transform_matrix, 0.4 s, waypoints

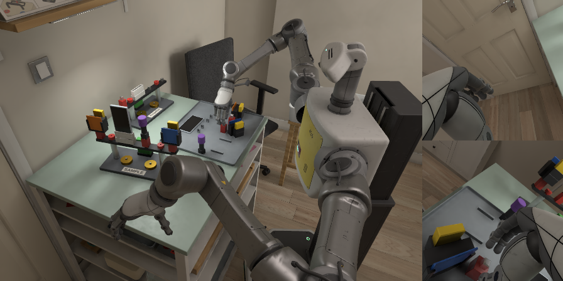R 393 -399 74, 0 0 -100, 40 92 0, 39, tips 14 23 134, 25 78 135, 7 79 135, -11 43 71. L 603 339 233, 0 0 -100, -100 0 0, 104, tips 9 10 133, 25 -112 135, 6 -113 135, -11 -113 131. Base. Camera 425 805 872, 2 -79 -61, -100 -3 0
right matrix: -0.915 0.403 0.002 0.393 0.403 0.915 -0.001 -0.399 -0.002 0.000 -1.000 0.074; gripper: 0.039; thumb: 0.014 0.023 0.134; index: 0.025 0.078 0.135; middle: 0.007 0.079 0.135; ring: -0.011 0.043 0.071
left matrix: 0.000 -1.000 -0.002 0.603 -1.000 0.000 0.002 0.339 -0.002 0.002 -1.000 0.233; gripper: 0.104; thumb: 0.009 0.010 0.133; index: 0.025 -0.112 0.135; middle: 0.006 -0.113 0.135; ring: -0.011 -0.113 0.131
base: 0.000 0.000 0.000

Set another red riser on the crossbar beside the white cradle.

right matrix: -0.915 0.403 -0.004 0.393 0.403 0.915 -0.004 -0.399 0.002 -0.005 -1.000 0.039; gripper: 0.038; index: 0.026 0.078 0.135
left matrix: 0.000 -1.000 -0.002 0.604 -1.000 0.000 0.002 0.339 -0.002 0.002 -1.000 0.233
